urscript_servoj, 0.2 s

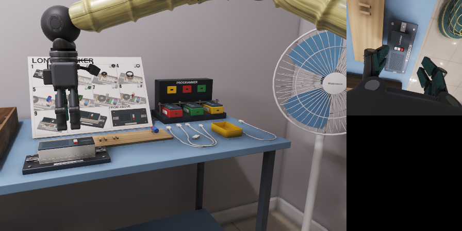R joints 121 -4 56 70 -47 -73 -13, 795 221 120, -1 0 -100, -94 33 1, 82. Torso joints 482. Camera 115 419 302, 76 -60 -24, -62 -79 2
servoj([2.1067, -0.0679, 0.9791, 1.2283, -0.8131, -1.2661, -0.2296])
rq_move(69)
set_torso([0.482])

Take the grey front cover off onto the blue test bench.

servoj([2.0714, -0.0920, 0.9770, 1.1915, -0.8322, -1.2491, -0.2994])
